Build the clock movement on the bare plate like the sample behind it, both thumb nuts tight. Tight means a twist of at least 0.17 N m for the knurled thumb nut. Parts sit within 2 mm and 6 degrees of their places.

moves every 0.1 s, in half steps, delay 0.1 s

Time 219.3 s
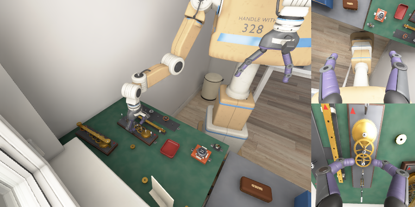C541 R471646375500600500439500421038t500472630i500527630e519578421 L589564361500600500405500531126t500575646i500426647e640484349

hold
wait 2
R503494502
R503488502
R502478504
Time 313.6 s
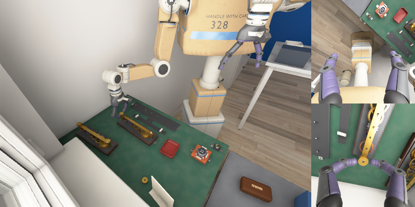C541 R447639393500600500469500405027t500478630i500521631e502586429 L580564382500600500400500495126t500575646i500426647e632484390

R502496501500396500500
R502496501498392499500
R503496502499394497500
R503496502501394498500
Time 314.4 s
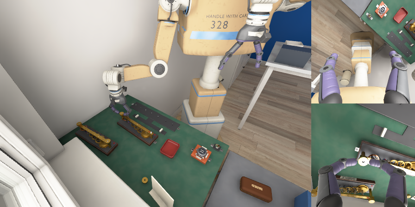C541 R447639393500600500596500472027t500478630i500521631e499584422 L580564382500600500400500495126t500575646i500426647e632484390

R502496504500440500500e498502503
R502496501500478500500
hold
hold
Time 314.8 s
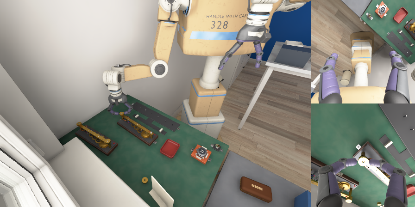C541 R448639393500600501600500509027t500478630i500521631e500584423 L580564382500600500400500495126t500575646i500426647e632484390

R502496504t500506500i500495500
hold
R502496504t500505500i500495500
R501496503500504500500t500499500i500498499
R501496503500522500500t500503498i500492496
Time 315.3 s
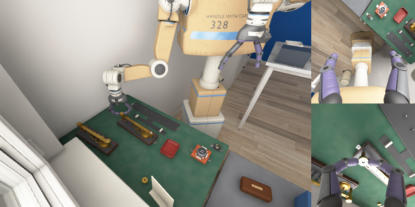C541 R447639393500600501600500509020t500482630i500519631e500584423 L580564382500600500400500495126t500575646i500426647e632484390

R502496504500546500500t500506496i500487493
R503496502499576502500t500508495i500486492
R501496503499596502500t500508496i500486493
R501496503500606500500t500508496
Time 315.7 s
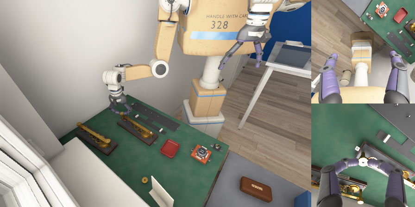C541 R448639393500600501597500476018t500483629i500517630e501585424 L580564382500600500400500495126t500575646i500426647e632484390

R501496503500608500500
R501496503501606503500
R501496503501606503500
R501496503499608502500
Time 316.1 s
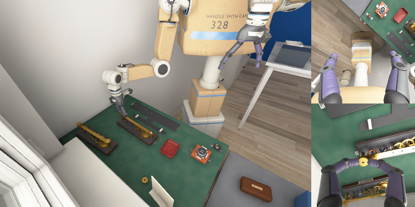C541 R448639393500600500559500419018t500483629i500517630e502586428 L580564382500600500400500495126t500575646i500426647e632484390

R501496503500606500500
R501496503500606500500
R501496503499608502500
R500496504499604502500
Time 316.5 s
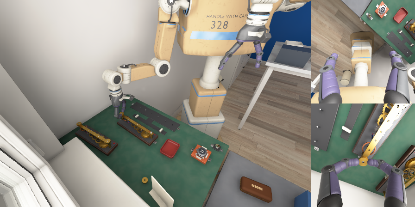C541 R448639393501600500471501404018t500483629i500517630e502587432 L580564382500600500400500495126t500575646i500426647e632484390

R500496504500606500500
R500496504502608501500
R500498504502608501500
R500498504499606502500
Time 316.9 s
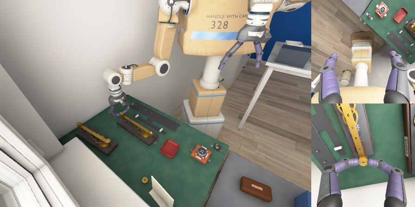C541 R448639393501600500411501454018t500483629i500517630e501587435 L580564382500600500400500495126t500575646i500426647e632484390

R500496504499604502500
R501496503502606501500
R502498504502606501500
R502498504499604502500
